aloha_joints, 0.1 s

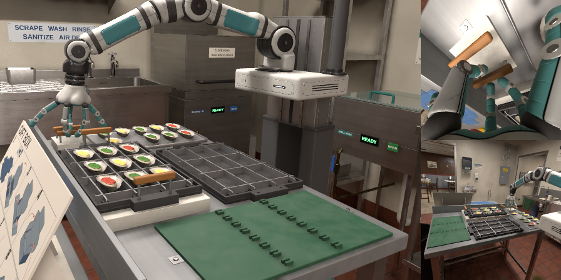R joints 12 66 51 1 56 -97, 792 -157 58, 12 -1 -99, 11 99 0, 29, tips 0 -23 146, 111 -36 129, 13 18 147, -13 18 147, -111 -36 130. Torso joints 769. Base. Camera 1187 1079 377, -59 -77 -26, -80 60 3
[0.217, 1.148, 0.890, 0.014, 0.982, -1.686, 0.18, 0.000, -0.023, 0.146, 0.111, -0.036, 0.129, 0.013, 0.018, 0.147, -0.013, 0.018, 0.147, -0.111, -0.036, 0.130, 0.769, 0.000, 0.000, 0.000]

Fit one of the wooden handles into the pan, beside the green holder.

[0.217, 1.148, 0.890, 0.014, 0.982, -1.686, 0.14, 0.000, -0.019, 0.147, 0.112, -0.037, 0.129, 0.011, 0.015, 0.147, -0.011, 0.016, 0.147, -0.112, -0.036, 0.129, 0.769, 0.000, 0.000, 0.000]
